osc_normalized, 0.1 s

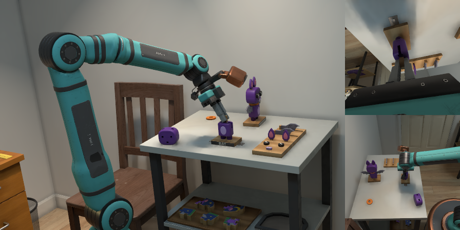R 422 -349 102, -11 -49 -87, 98 -22 0, 11. Camera -1239 -808 642, 89 36 -28, 35 -93 -10

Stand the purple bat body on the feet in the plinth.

[0.001, 0.002, 0.001, 0.000, 0.000, 0.000, 0.62]
